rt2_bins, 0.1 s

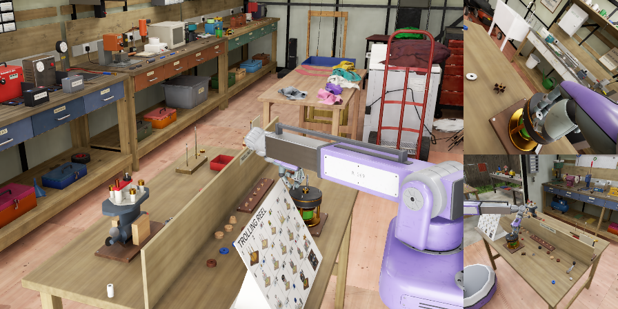R 509 -466 142, -14 -4 -99, -92 -35 15, 8, tips 13 36 121, 24 58 122, 6 61 123, -8 29 64, -17 31 56. Base. Camera 124 1181 907, 33 -87 -36, -94 -35 0

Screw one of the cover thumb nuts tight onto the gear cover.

0 128 128 128 128 128 128 255 128 129 128 128 127 128 128 127 127 128 128 128 128 128 128 128 128 128
